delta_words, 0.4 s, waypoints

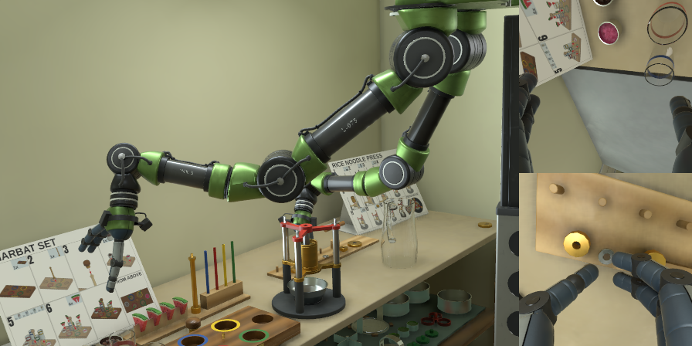R 108 688 2016, 0 100 0, 40 0 91, 13, tips 0 -16 146, 12 15 147, -12 14 147. L -378 469 1380, -48 87 8, 51 35 -79, 126, tips 0 75 145, 12 -74 147, -12 -74 147. Base. Camera 744, -1 20 98, 100 5 0

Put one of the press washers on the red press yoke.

R down 29 away 1 tipaway 0t500500500i500499499m500500500 L right 0 tipaway 0 B500500500
